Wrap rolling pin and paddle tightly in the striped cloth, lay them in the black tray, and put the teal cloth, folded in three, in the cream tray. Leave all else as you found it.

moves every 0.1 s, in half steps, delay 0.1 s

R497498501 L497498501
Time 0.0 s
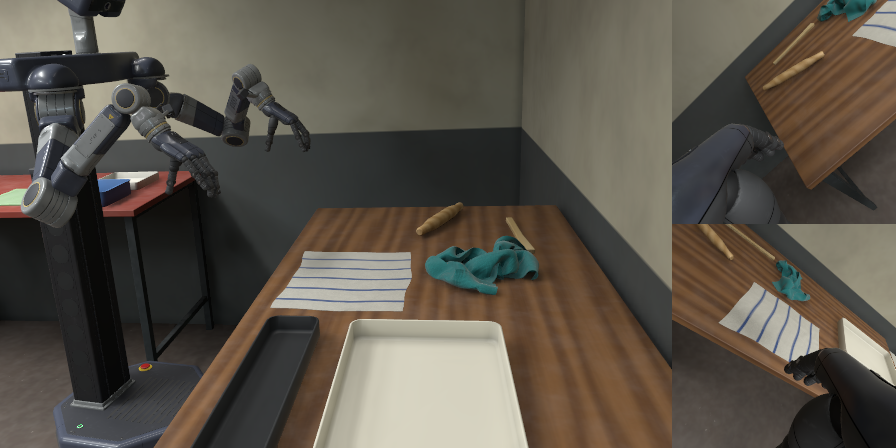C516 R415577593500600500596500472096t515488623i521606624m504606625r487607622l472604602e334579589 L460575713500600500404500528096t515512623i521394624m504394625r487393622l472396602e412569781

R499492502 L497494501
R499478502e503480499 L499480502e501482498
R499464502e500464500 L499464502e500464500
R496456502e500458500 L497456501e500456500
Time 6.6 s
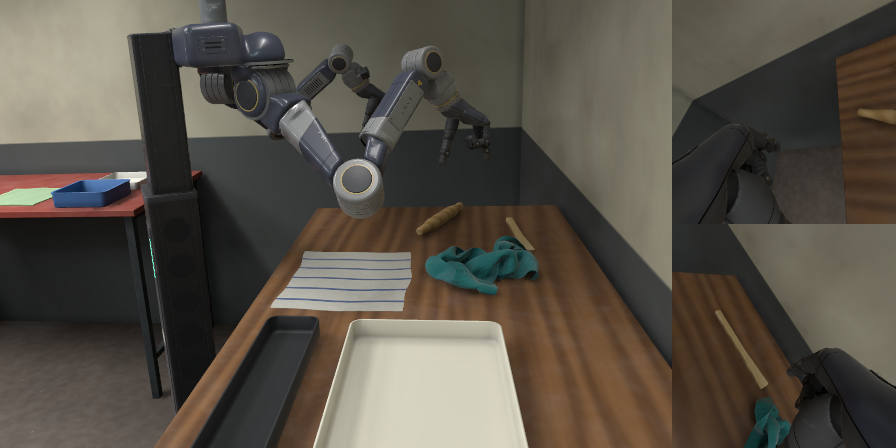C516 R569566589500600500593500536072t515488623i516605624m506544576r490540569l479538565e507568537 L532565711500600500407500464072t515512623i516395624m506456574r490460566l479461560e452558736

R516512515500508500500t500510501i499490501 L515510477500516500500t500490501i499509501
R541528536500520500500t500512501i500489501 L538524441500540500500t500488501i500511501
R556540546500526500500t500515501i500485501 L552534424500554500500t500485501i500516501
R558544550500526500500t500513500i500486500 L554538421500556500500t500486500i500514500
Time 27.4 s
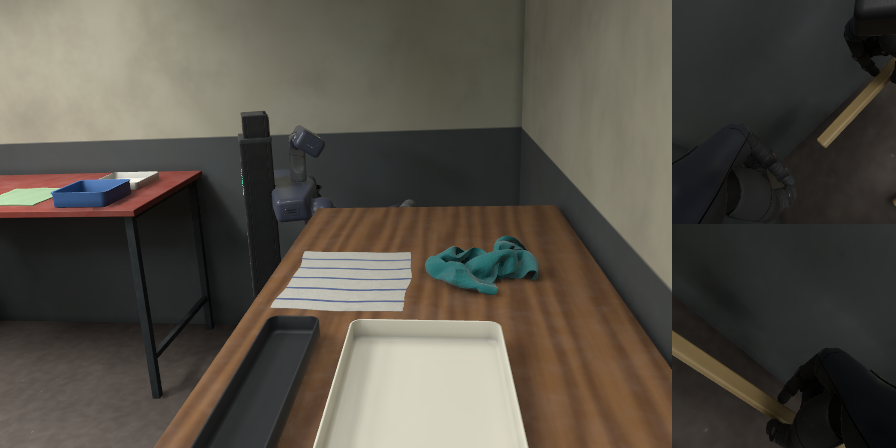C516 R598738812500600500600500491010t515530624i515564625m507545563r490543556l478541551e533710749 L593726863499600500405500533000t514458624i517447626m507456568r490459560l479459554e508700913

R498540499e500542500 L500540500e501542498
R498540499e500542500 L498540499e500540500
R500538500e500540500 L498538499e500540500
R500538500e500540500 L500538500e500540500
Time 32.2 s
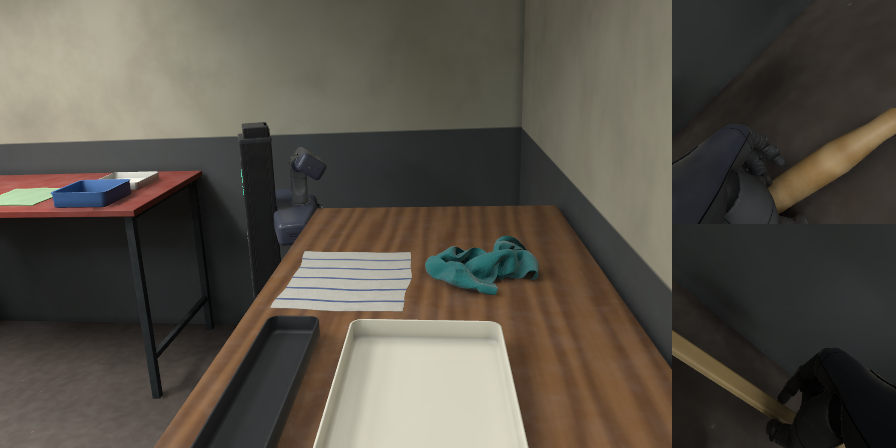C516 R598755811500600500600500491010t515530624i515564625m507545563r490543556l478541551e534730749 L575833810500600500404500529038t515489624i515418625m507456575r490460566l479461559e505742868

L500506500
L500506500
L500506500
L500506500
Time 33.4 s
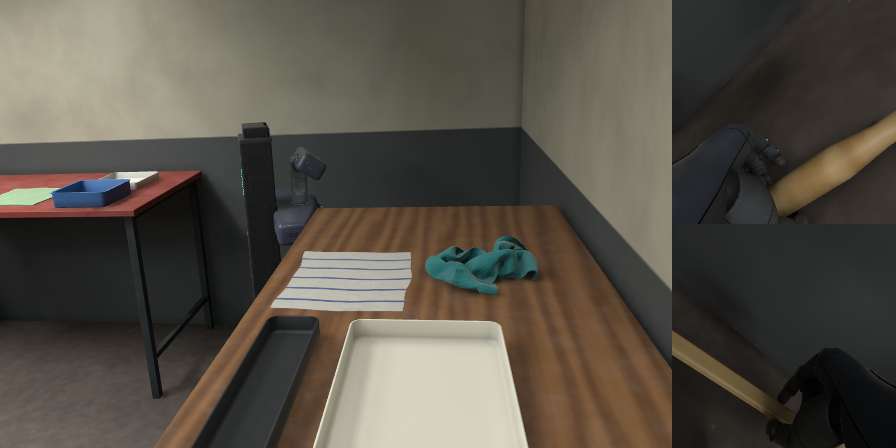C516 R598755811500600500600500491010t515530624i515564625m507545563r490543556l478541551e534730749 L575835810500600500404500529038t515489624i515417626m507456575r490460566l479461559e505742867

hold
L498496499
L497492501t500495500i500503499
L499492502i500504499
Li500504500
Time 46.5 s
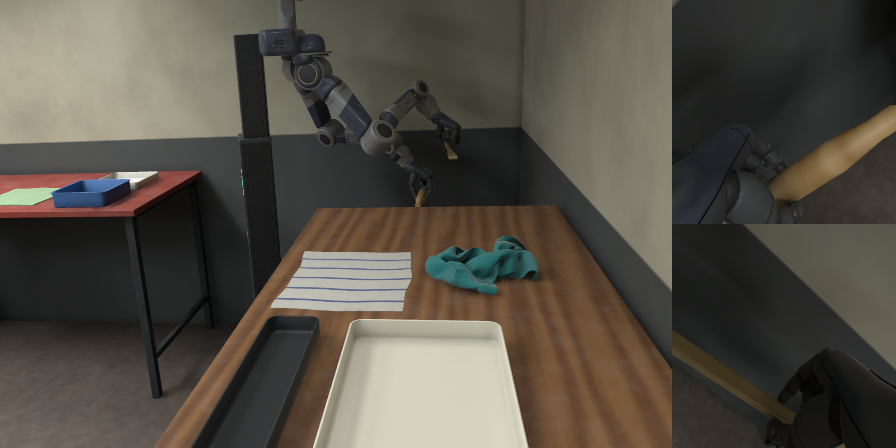C516 R598598801500600500600500494010t515530624i515564625m507545563r490543556l478541551e529577742 L577646835501600500403501522016t515475624i515433625m507455563r490457556l478458551e489591891

R494492472 L509446570500494500500
R494494477500498500500 L511440567500494500500
R494494480500496500500 L512434563502494501500
R495494482 L513430556502494501500
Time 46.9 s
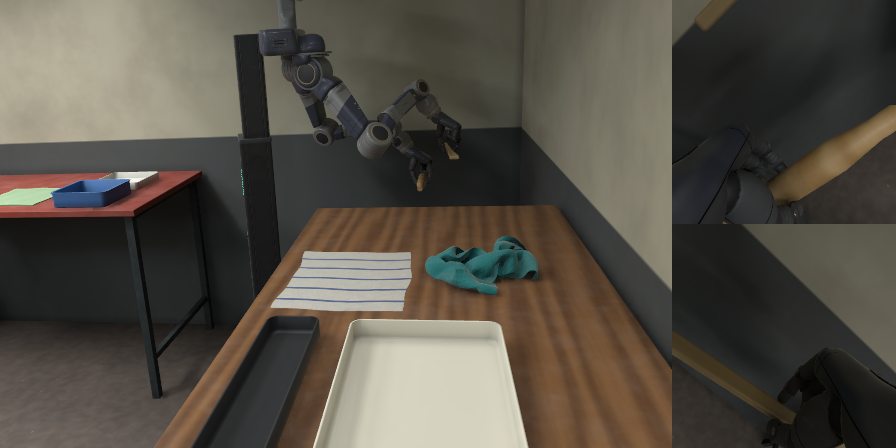C516 R597597795500600500600500497010t515530624i515564625m507545563r490543556l478541551e526578739 L580633851501600500402501518016t515475624i515433625m507455563r490457556l478458551e487590896

R494494484 L515426550500494500500e520478532
R493494486500498500500 L514424545500496500500e526474534
R493494488 L514420540500496500500e529472528
R495496490500498500500 L516418534500496500500e534470525
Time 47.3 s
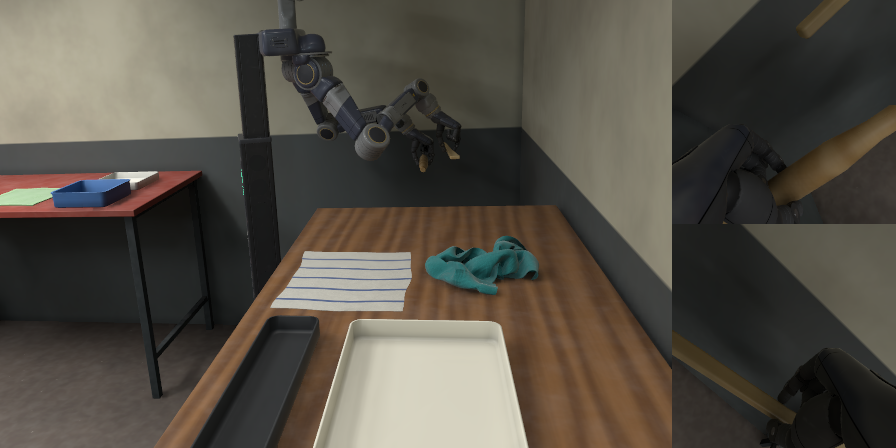C516 R596597793500600500600500498010t515530624i515564625m507545563r490543556l478541551e525579737 L583619860501600500401501514016t515475624i515433625m507455563r490457556l478458551e490587902

R495496490 L518418531500494500500e539466525
R495496492500498500500 L519416526e542462523
R497496493 L516414523500496500500e542458520
R496498495 L517412518e544454517
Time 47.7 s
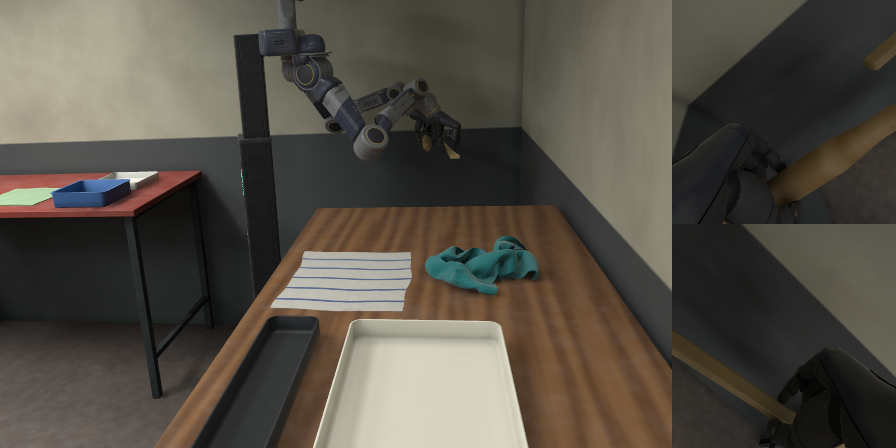C516 R596596791500600500600500499010t515530624i515564625m507545563r490543556l478541551e524579736 L587601867501600500401501511016t515475624i515433625m507455563r490457556l478458551e497579907

R495498497500498500500 L516418513500498500500e543454514
L508450505
L502482501
hold
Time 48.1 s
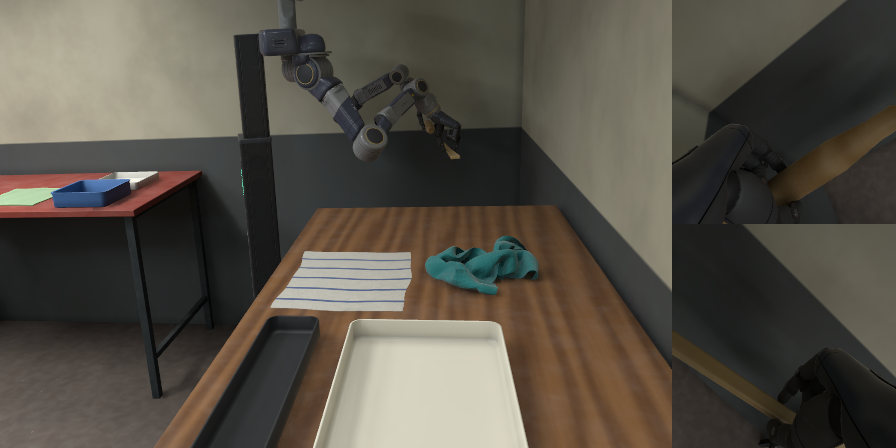C516 R595596790499600500600501500010t515530624i515564625m507545563r490543556l478541551e523579736 L590587869500600500400500509016t515475624i515433625m507455563r490457556l478458551e505571910

hold
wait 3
L494500501
hold
L497498501
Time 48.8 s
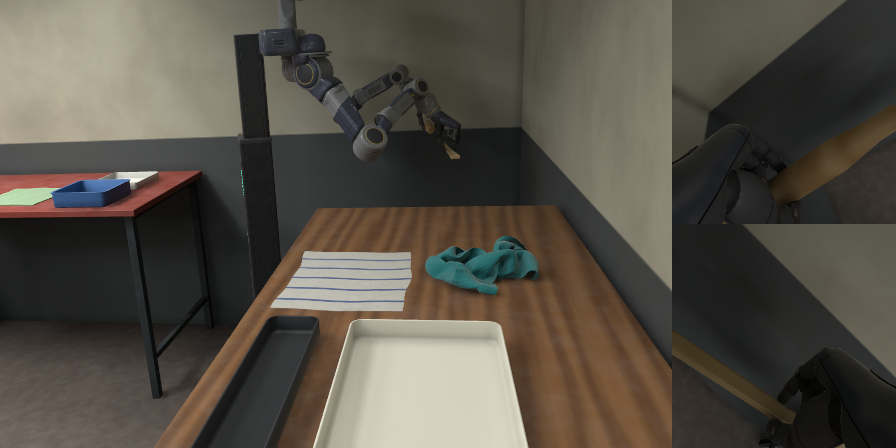C516 R595596790499600500600501500010t515530624i515564625m507545563r490543556l478541551e523579736 L590587869500600500400500509016t515475624i515433625m507455563r490457556l478458551e505571910

hold
hold
B498499500
B492495499
B484490498
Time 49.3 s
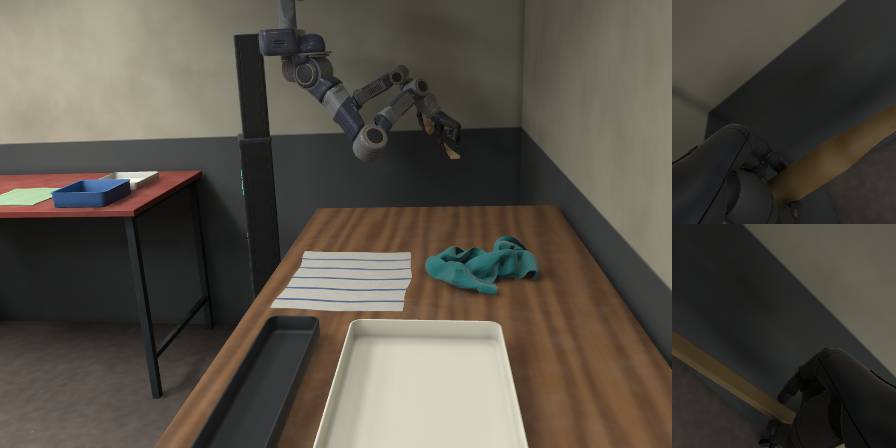C516 R595596790499600500600501500010t515530624i515564625m507545563r490543556l478541551e523579735 L590588869500600500400500509016t515475624i515433625m507455563r490457556l478458551e504571910

B476484497
R493496493501500498500 B468479496
B461475495
B456472495
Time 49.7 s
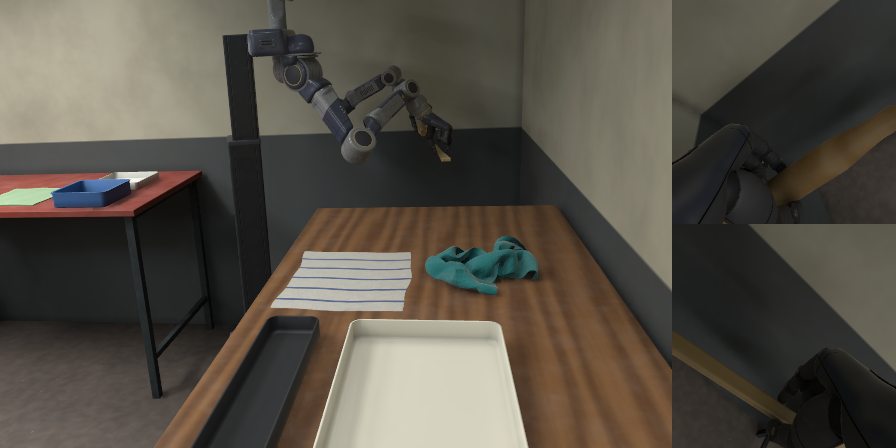C516 R582596776500600500600500499010t515530624i515564625m507545563r490543556l478541551e509579723 L577587855500600500401500511016t515475624i515433625m507455563r490457556l478458551e493571898

B451470494
B448467494
B445465494
B444465493
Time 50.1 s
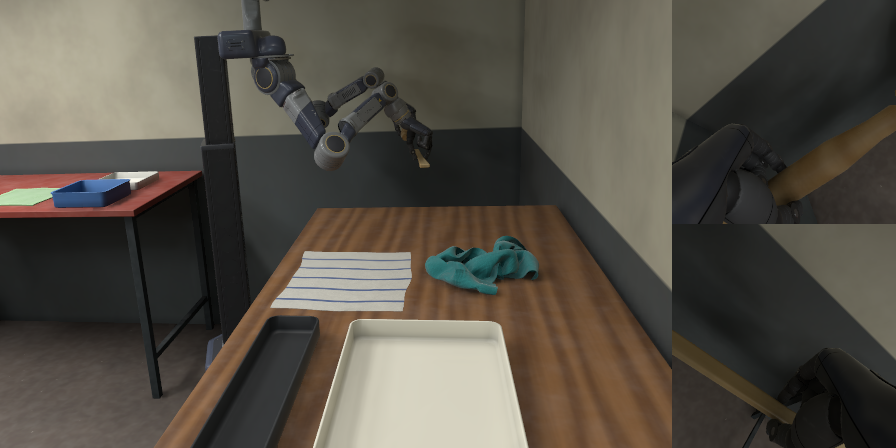C516 R561596756500600500600500497010t515530624i515564625m507545563r490543556l478541551e487579703 L558587835500600500401500512016t515475624i515433625m507455563r490457556l478458551e474571879

B444465493
R497498501 B446466494
B449468494
B453470494
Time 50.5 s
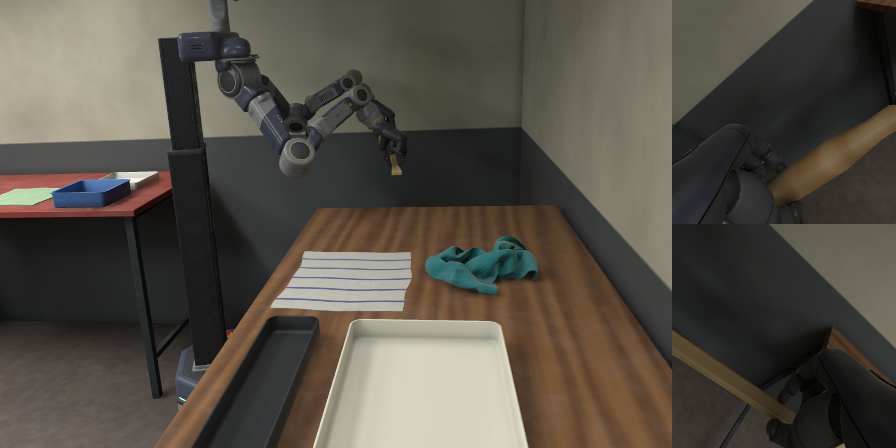C516 R538596734500600500600500495010t515530624i515564625m507545563r490543556l478541551e463579684 L537587813501600500401501515016t515475624i515433625m507455563r490457556l478458551e454571859

B458473495
B464477496
B471481496
B478486497
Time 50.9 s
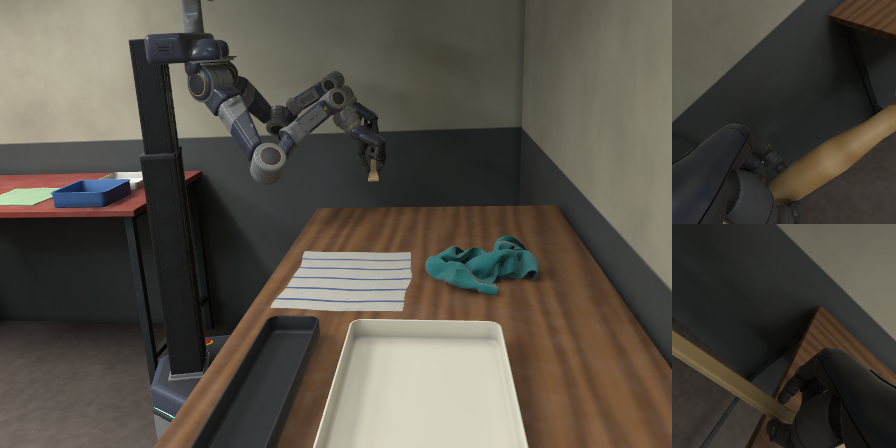C516 R524596721500600500600500494010t515530624i515564625m507545563r490543556l478541551e450579673 L523587800501600500401501516016t515475624i515433625m507455563r490457556l478458551e443571848

B486491498
hold
B500497500
B501493499
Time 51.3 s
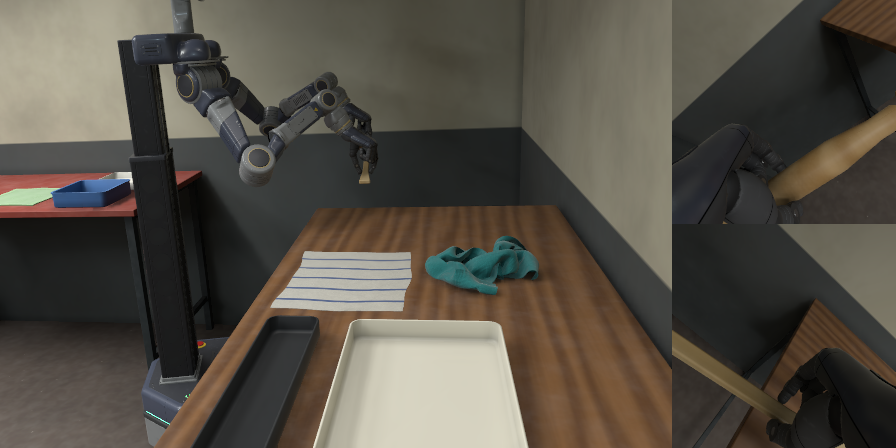C516 R519596716500600500600500493010t515530624i515564625m507545563r490543556l478541551e443579667 L519587795501600500401501516016t515475624i515433625m507455563r490457556l478458551e437571842

B501486497
B501480496
B502474495
B502469493
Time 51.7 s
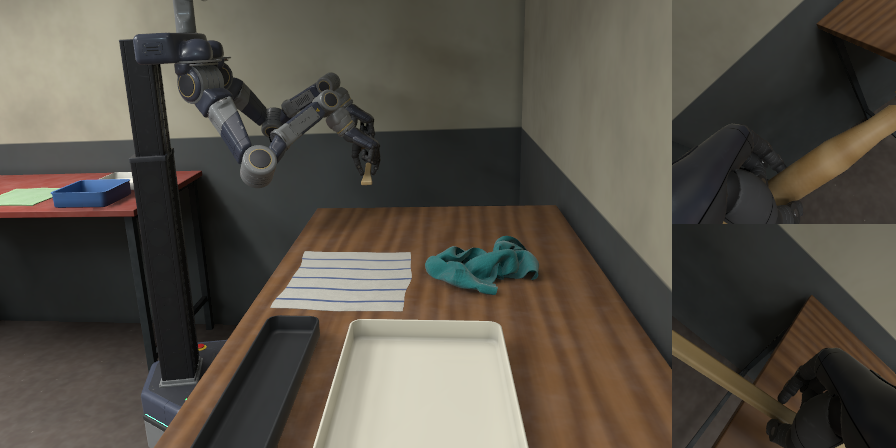C516 R520596707500600500600500492010t515530624i515564625m507545563r490543556l478541551e444579658 L521587786501600500402501517016t515475624i515433625m507455563r490457556l478458551e440571833

B503464492
B503459492
B504454491
B504450489
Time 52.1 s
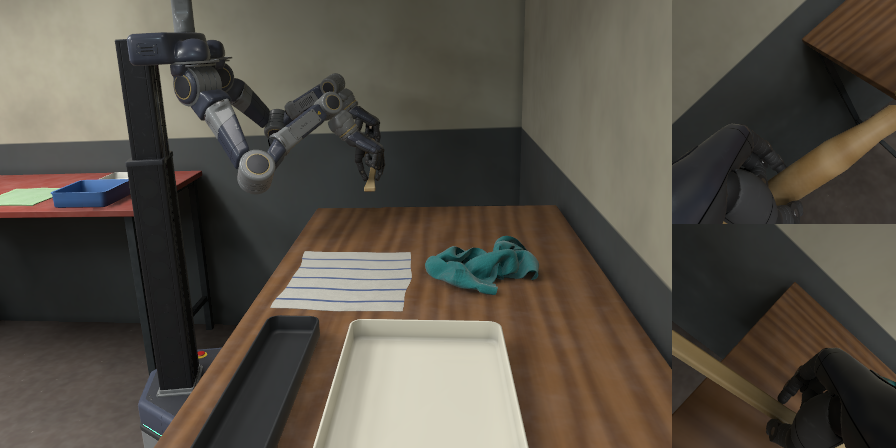C516 R522596689500600500599500490010t515530624i515564625m507545563r490543556l478541551e444579644 L525588768500600500402500520016t515475624i515433625m507455563r490457556l478458551e443571820

B504447488
B505443488
B505440488
B505437487
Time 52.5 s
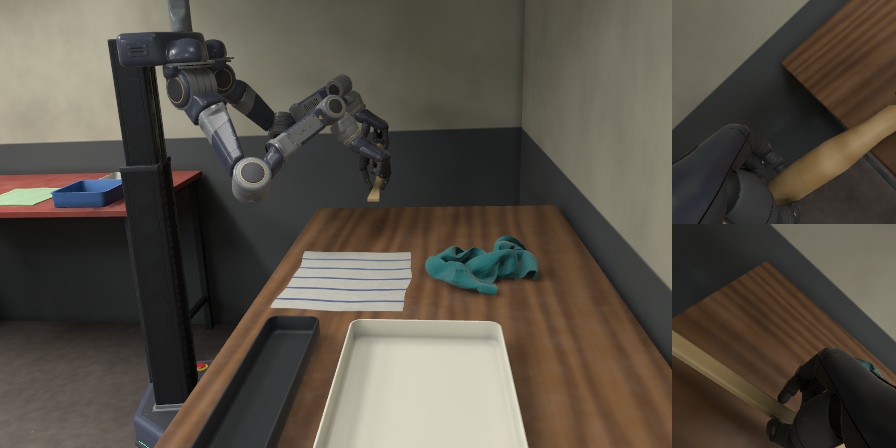C516 R524596659500600500599500486010t515530624i515564625m507545563r490543556l478541551e445579618 L530587738500600500403501523016t515475624i515433625m507455563r490457556l478458551e450571794

B505435486
B505433486
B505432486
B505431486
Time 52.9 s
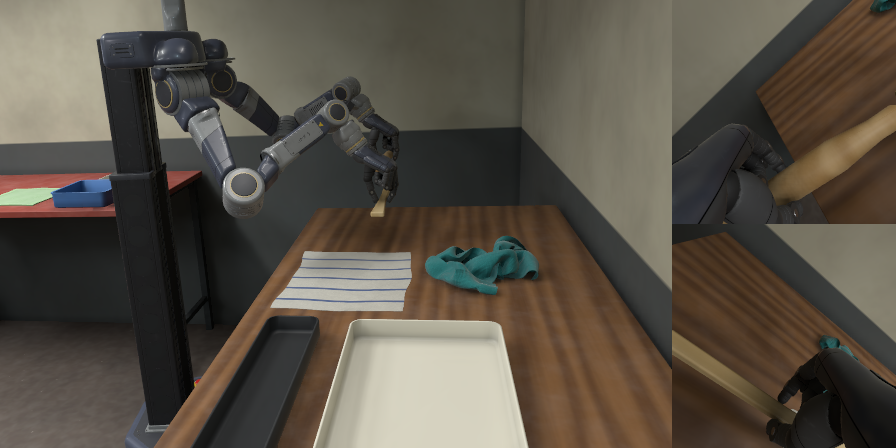C516 R525596623500600500598500482010t515530624i515564625m507545563r490543556l478541551e444579587 L534587702500600500404500527016t515475624i515433625m507455563r490457556l478458551e457571762

B505431485
B506432485
B506433486
B505434487
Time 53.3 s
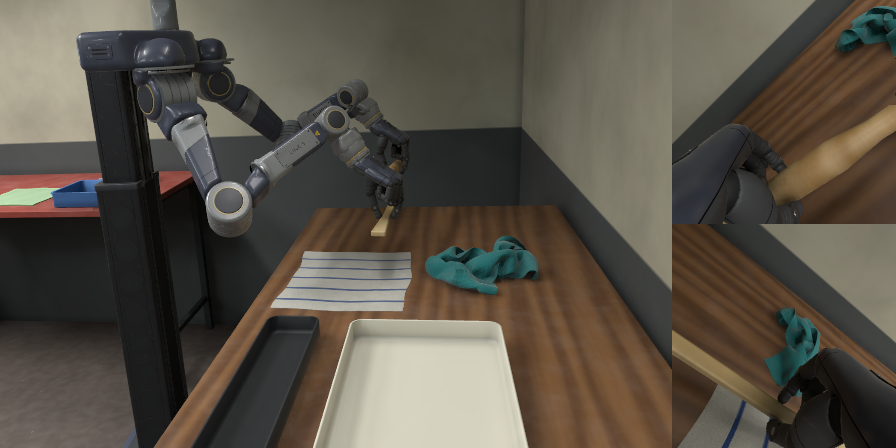C516 R524596581500600500597500477010t515530624i515564625m507545563r490543556l478541551e441579545 L537587659500600500405500532016t515475624i515433625m507455563r490457556l478458551e464571719

B505436487
B505439487
B504441487
B504444488
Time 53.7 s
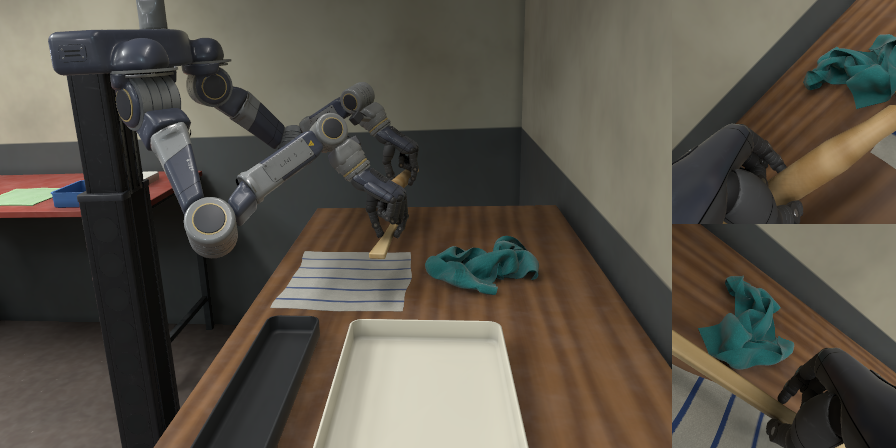C516 R522596552500600500596500473010t515530624i515564625m507545563r490543556l478541551e439579522 L538587629500600500407500536016t515475624i515433625m507455563r490457556l478458551e467571696

B504448489
B504453490
B504457491
B503462492
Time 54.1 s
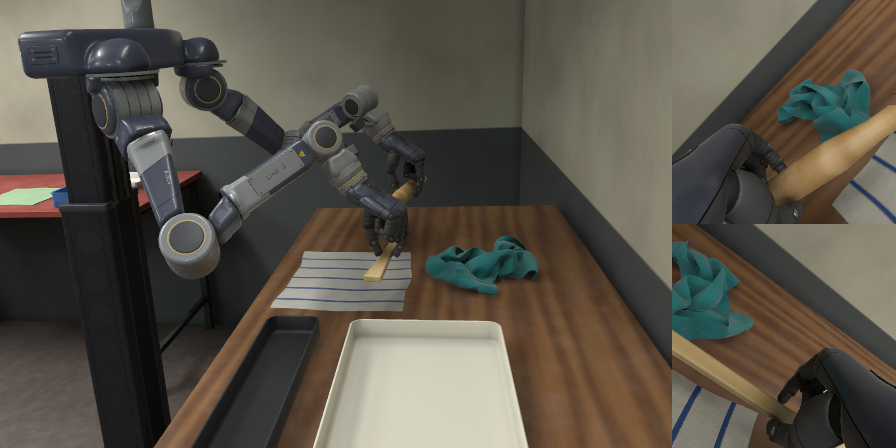C516 R520596524500600501595500470010t515530624i515564625m507545563r490543556l478541551e435579497 L538587601500600500408500539016t515475624i515433625m507455563r490457556l478458551e469571669

B503467493
B503472494
B502477495
B501483497
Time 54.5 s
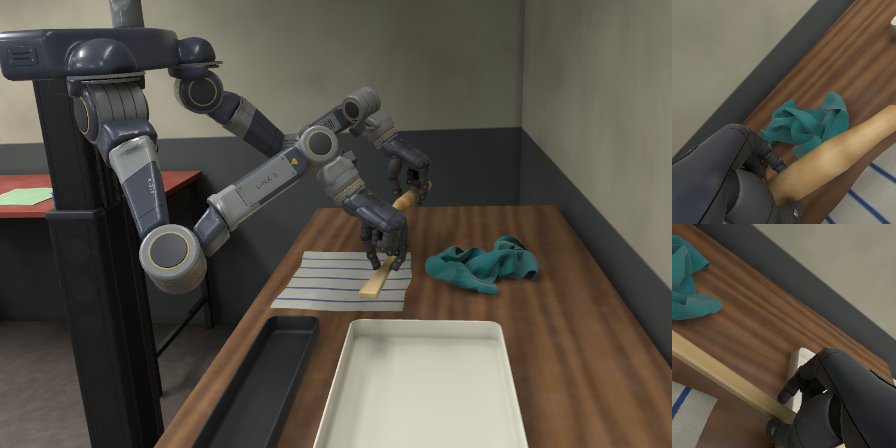C516 R518596508500600500595500468010t515530624i515564625m507545563r490543556l478541551e432579481 L538587584500600500409500541016t515475624i515433625m507455563r490457556l478458551e470571652

B501489498
B500495499
hold
hold
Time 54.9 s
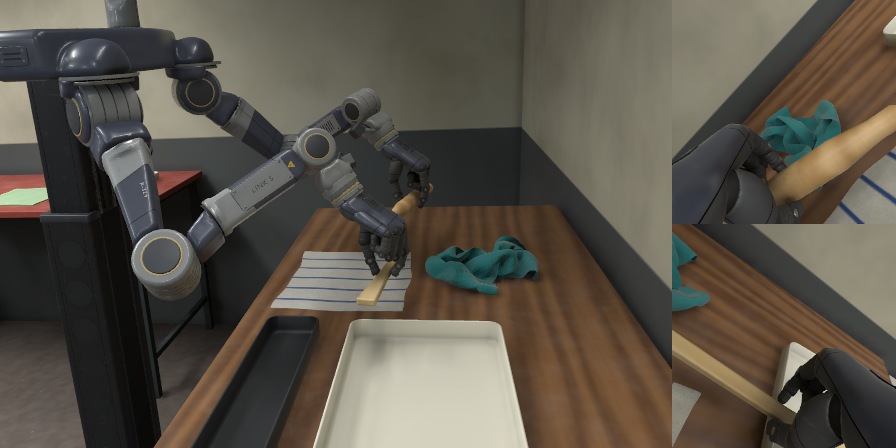C516 R517596503500600500595500468010t515530624i515564625m507545563r490543556l478541551e431579475 L537587579500600500409500541016t515475624i515433625m507455563r490457556l478458551e470571646

hold
hold
hold
R482504543500496500500 L477502540500496500500
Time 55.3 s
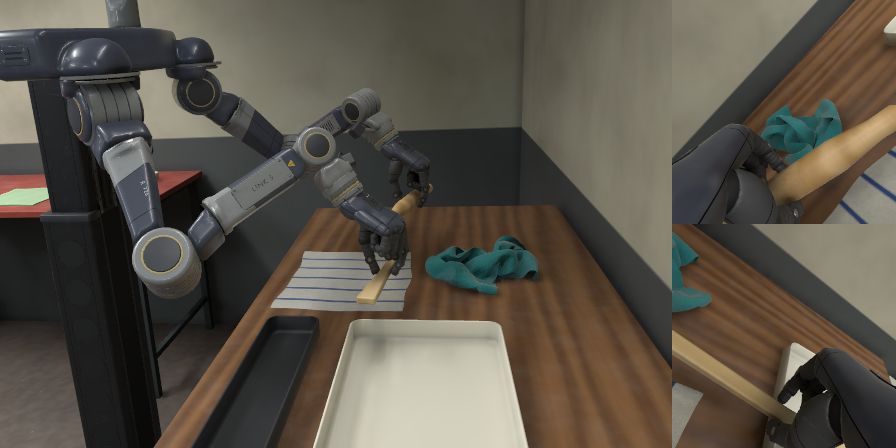C516 R517596503500600500595500468010t515530624i515564625m507545563r490543556l478541551e431579475 L537587580500600500409500541016t515475624i515433625m507455563r490457556l478458551e470571646

R466508590500492500500 L455506580500490500500
R461510608498490499500 L446506598500490500500
R462514606498492499500e516510530 L448506598500490500500
R463518600500492500500e519508529 L452508593500490500500
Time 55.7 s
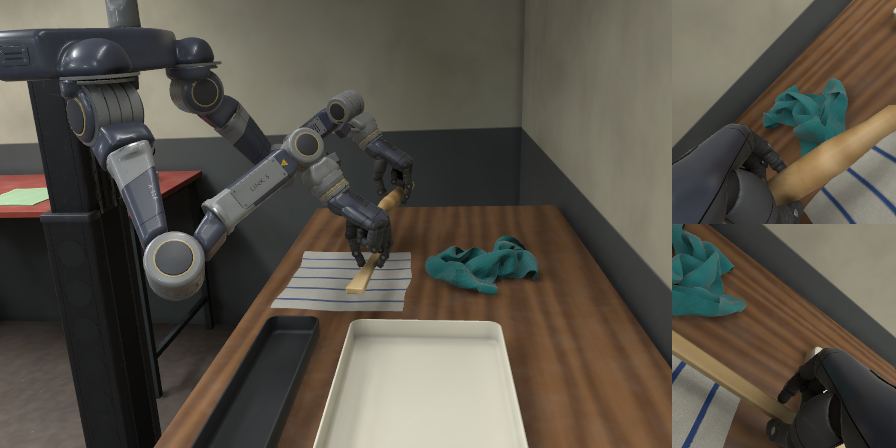C516 R510598522500600500596500473010t515530624i515564625m507545563r490543556l478541551e432582480 L528589596501600500406501535016t515475624i515433625m507455563r490457556l478458551e459577653

R466520597502490501500e520508535 L452508588502490501500e428526527
R466524597502492501500e520508539 L452508585502490501500e428522520
R466528600500492500500e520508542 L453508584501490503500
R468534596500492500500e519508544 L455506580501492503500
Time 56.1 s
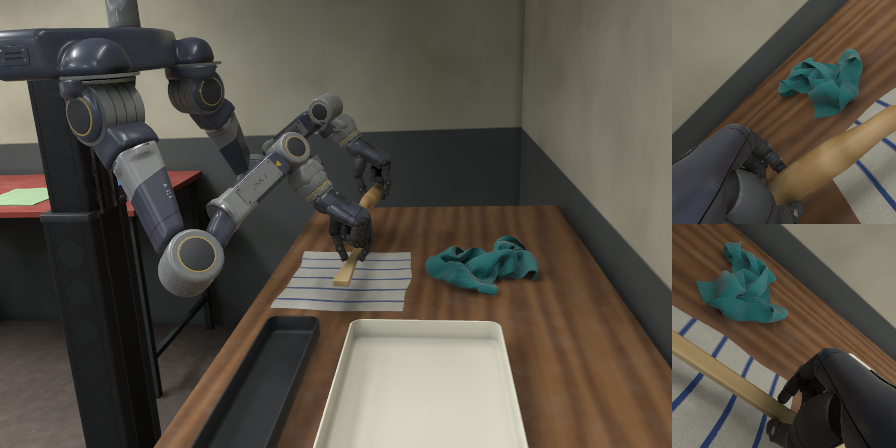C516 R502604547500600500598500480010t515530624i515564625m507545563r490543556l478541551e437584491 L517591619500600499404501527016t515475624i515433625m507455563r490457556l478458551e438586659

R473542592500492500500e518506543 L461504570502492501500t501477493
R483550577e514506538 L472502546
R493554558501498498500e506506530 L484502525502498501500
R499550535503498499500 L492500509
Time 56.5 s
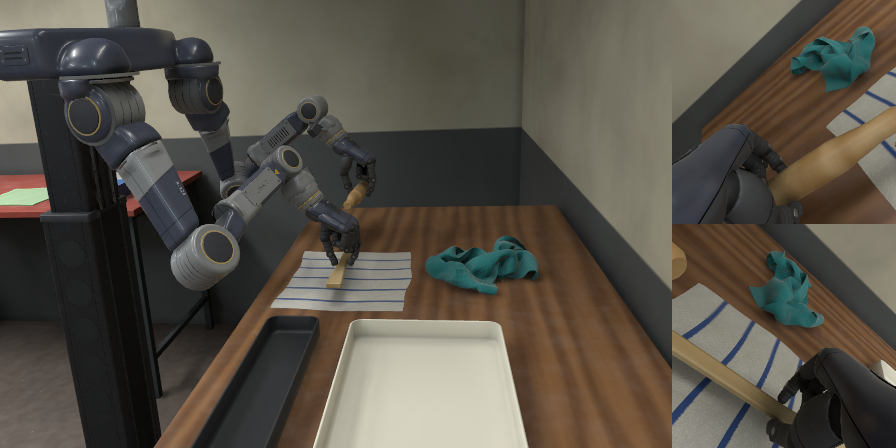C516 R498614563500600499599500484010t515530624i515564625m507545563r490543556l478541551e440585498 L511592630500600500403500523016t514475624i515433625m507455563r490457556l478458551e429588658

R501544517t501516495i502487496
R498526506t501506499i501495499
Rt500499500i500501500
Rt500498500i500502500
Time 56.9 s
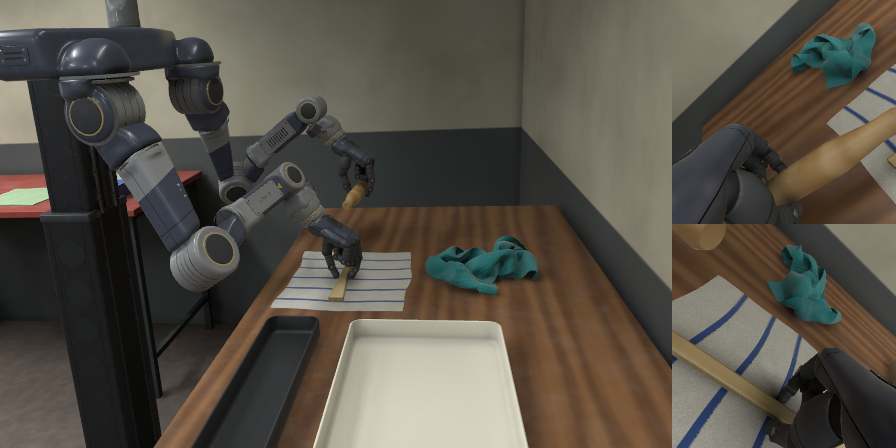C516 R499622567500600500599500485011t515530625i515565625m507545563r490543556l478541551e439587501 L511592630500600500403500523016t514475624i515433625m507455563r490457556l478458551e428589658

Rt500497500i500503500
hold
hold
Rt500498500i500499500m500499505r500500503l500499503
R498494499t500496500i500502500m500498507r500499504
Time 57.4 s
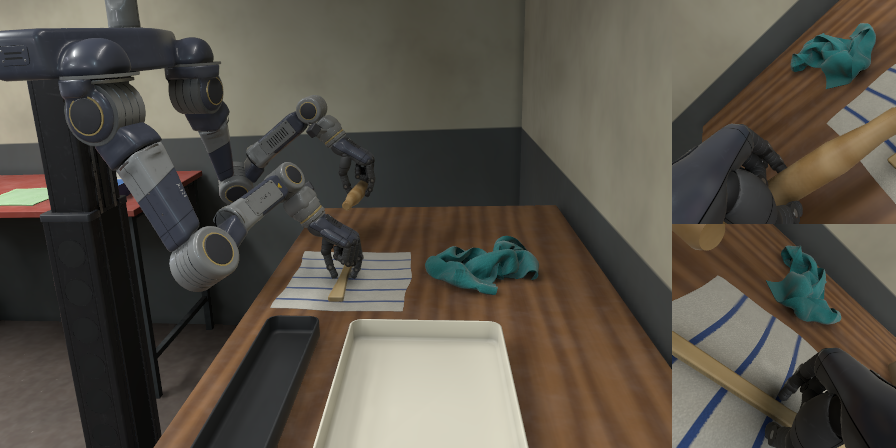C516 R498622567500600500599500485015t515527625i515569625m507545563r490543556l478541551e439587501 L511592630500600500403500523016t514475624i515433625m507455563r490457556l478458551e428589658

R498466499t500495500i500504500m499499509r500498507l501497504
R497440498i500504500m500500503l501499505
R498454499m500500502r500500503
Rm500500502r500500502
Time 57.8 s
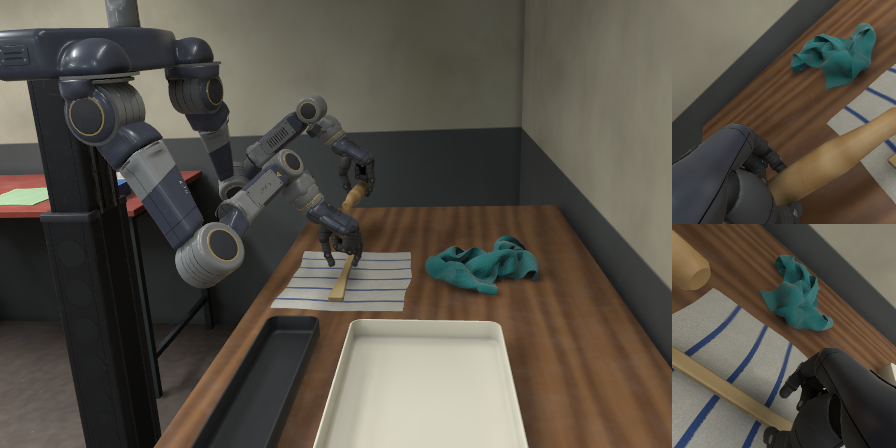C516 R498613567500600501599500485021t515522625i515572625m506543571r490541563l479539557e441586501 L511592630500600500403500523016t514475624i515433625m507455563r490457556l478458551e428589658

Rm500500504r500499503l500500502
hold
R497498498 Lt503476493
hold
hold
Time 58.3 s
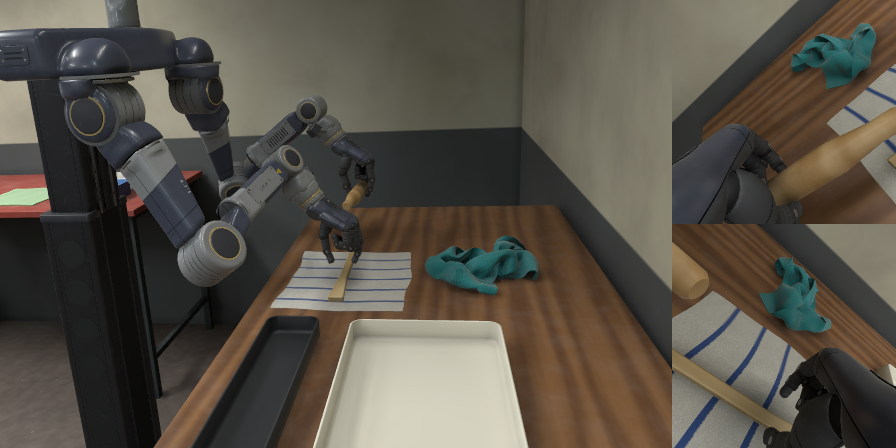C516 R498613567500600501599500485021t515522625i515572625m507543574r490540566l478539559e442585501 L511592630500600500403500523016t514475624i515433625m507455563r490457556l478458551e428589658

L498496496
hold
hold
hold
Le502508487
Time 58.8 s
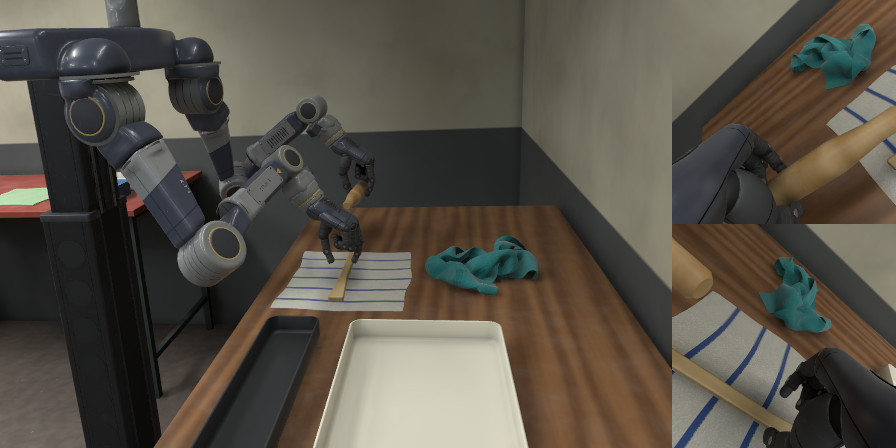C516 R498613567500600500599500485021t515522625i515572625m507543574r490540566l478539559e442585501 L511592630500600500403500523016t515475624i515433625m507455563r490457556l478458551e429589658

Le506516468
Le507520459
Le507518459
Le509516461
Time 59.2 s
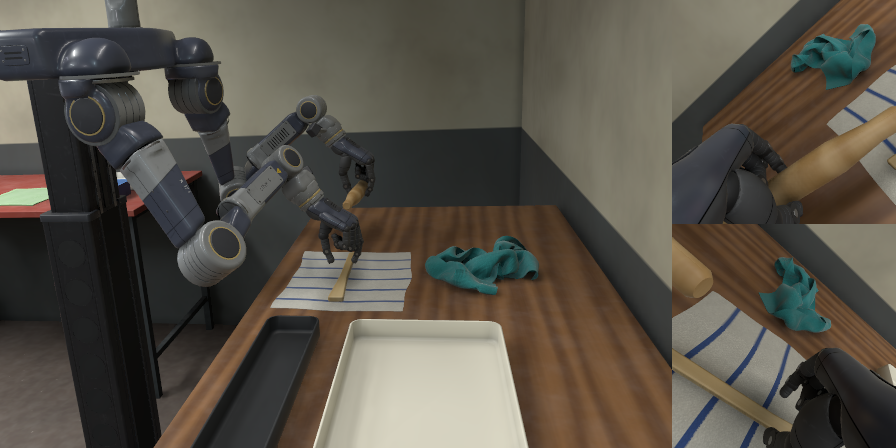C516 R498613567500600500599500485021t515521625i515572625m507543574r490540566l478539559e442585501 L511592630500600500403500523016t515475624i515433625m507455563r490457556l478458551e430592650

Le510514463
R494498487500494500500 L494500491499498497500e502514463
R477490454500476500500e462508449 L484502466499498494500e482518457
R463484426500460500500e430514421 L475504443499498490500e466518449
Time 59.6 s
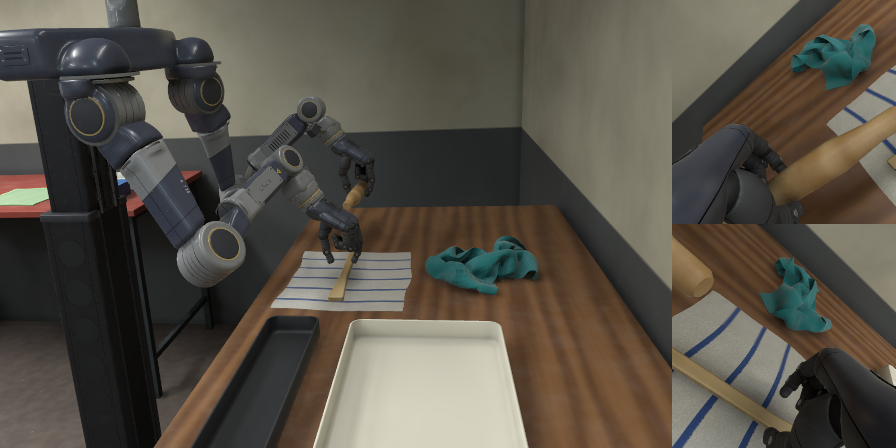C516 R498613566500600500599500486021t515521625i515572625m507543574r490540566l478539559e441585500 L510592630501600500402501522016t515475624i515433625m507455563r490457556l478458551e431595643

R456482417500456500500e414512420 L470506433499498490500
R457482420500456500500e414500423 L470510435498496489500
R461484420500454500500e419484419 L474512438498496489500
R461484420499454502500e424470415 L475514436498498489500
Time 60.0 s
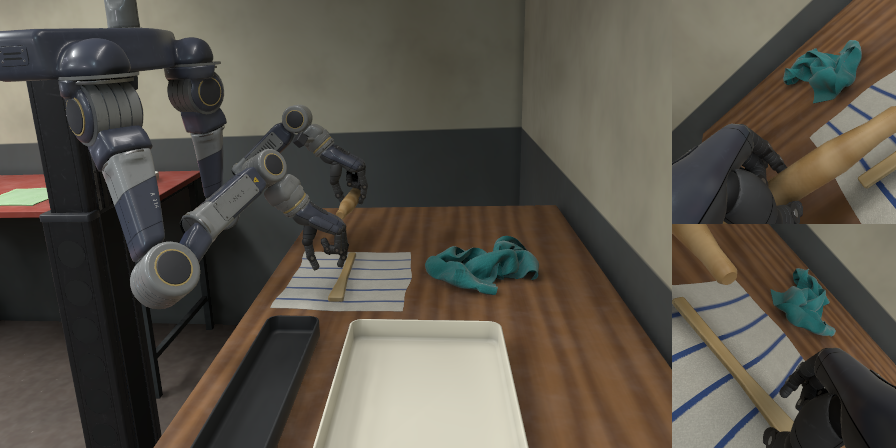C516 R490609549500600500598500519021t515521625i515572625m507543574r490540566l478539559e424587483 L505594616508600499402508520016t515475624i515433625m507455563r490457556l478458551e421599630

R460484419499454502500e427454414 L475518436497498491500
R458484418500454500500 L473520432498498492500
R457484415500454500500 L471524427499496490500
R459484416499454502500 L471530424498496489500
